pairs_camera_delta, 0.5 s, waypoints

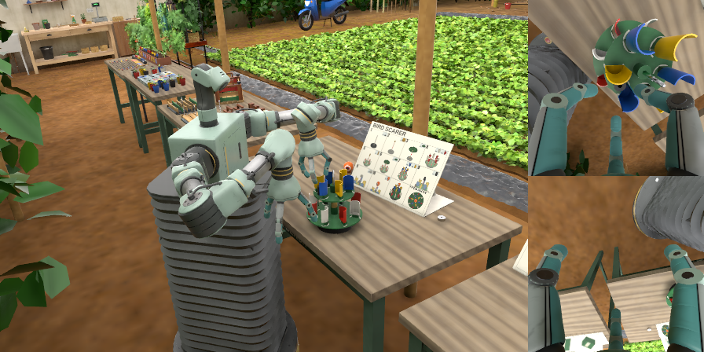R 64 134 1279, 10 90 42, 30 -43 86, 142, tips 0 -82 147, 71 41 147, -71 41 147. L 192 -2 1666, 22 89 41, 92 -32 20, 60, tips 0 38 147, 33 -19 147, -33 -19 147. Base. Camera 942, -9 -90 -42

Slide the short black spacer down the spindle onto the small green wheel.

R: position x=+0 y=+0 z=+0 rotation rx=-0.1 ry=+0.0 rz=+0.0 | L: position x=+4 y=+52 z=+25 rotation rx=+0.3 ry=+0.2 rz=+0.7 thumb thumb_x=+0 thumb_y=+0 thumb_z=+0 index index_x=+0 index_y=+1 index_z=+0 middle middle_x=+0 middle_y=+0 middle_z=+0 | base forward=+0 left=+0 turn_left=+0.0
